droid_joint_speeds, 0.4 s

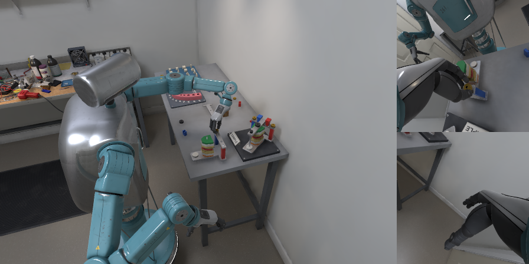R joints -26 47 44 144 58 -86 18, 318 -395 111, -9 0 -100, 100 0 -9, 96, tips 15 -12 123, 21 106 124, 4 106 125. L joints 94 12 -89 40 121 -100 -111, 544 117 123, 0 0 -100, 78 63 0, 19, tips 16 -29 124, 24 -62 125, 6 -64 126. Torso joints 269. Base. Camera 200 -837 963, 19 74 -65, 96 -28 -4

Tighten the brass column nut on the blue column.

[0.00, 0.00, 0.00, 0.00, 0.00, 0.00, 0.00, 0.00, 0.000, 0.000, 0.000, 0.000, 0.000, 0.000, 0.000, 0.000, 0.000, 0.01, 0.74, -0.02, 1.19, 0.02, 1.14, 1.61, 0.73, 0.000, 0.004, 0.000, 0.000, -0.012, 0.000, 0.000, -0.007, 0.000, 0.000, 0.000, 0.000, 0.000]
